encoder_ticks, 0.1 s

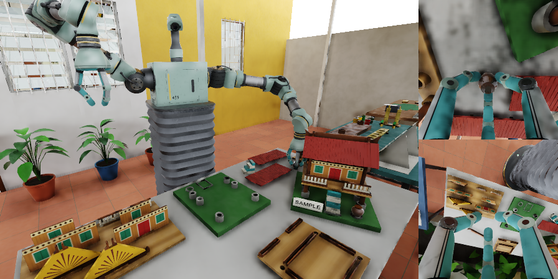R joints -13 130 22 113 -81 95 93, 375 -362 440, 0 0 -100, 0 100 0, 29, tips 0 -23 147, 20 11 147, -20 11 147. L joints 71 72 -106 87 -113 65 -48, 395 516 29, 0 0 -100, 67 -74 0, 32, tips 0 23 148, 21 -12 148, -21 -12 147. Torso joints 436. Base. Camera 1104 -328 530, -86 40 -33, 43 90 -2
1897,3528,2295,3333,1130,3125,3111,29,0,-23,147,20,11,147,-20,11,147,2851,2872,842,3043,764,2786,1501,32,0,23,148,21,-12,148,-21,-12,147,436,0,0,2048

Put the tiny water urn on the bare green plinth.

1897,3529,2296,3333,1130,3125,3111,30,0,-23,147,20,11,147,-20,11,147,2850,2871,842,3042,765,2786,1501,16,0,14,144,9,-5,142,-9,-5,141,436,0,0,2048
